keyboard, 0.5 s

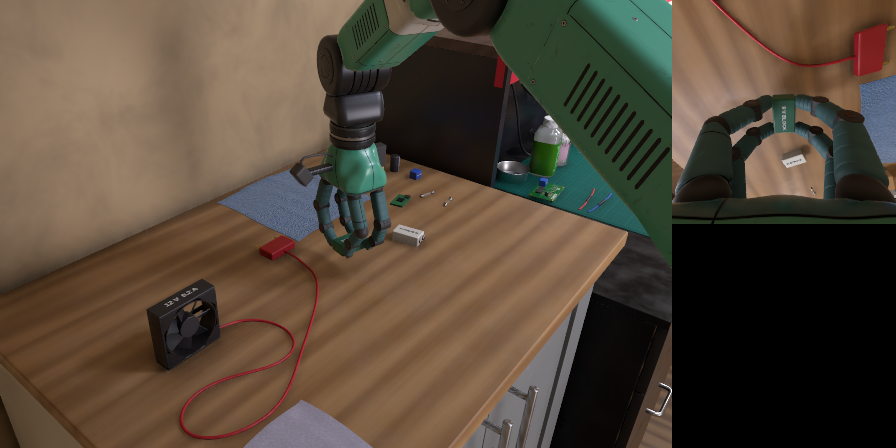R 24 445 725, 0 100 0, -57 0 82, 21, tips 18 -18 145, 18 18 145, -18 19 145, -18 -18 145. Camera 499, 0 50 87, 100 -1 0

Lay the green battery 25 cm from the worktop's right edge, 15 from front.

> d36 r8 w4 x15
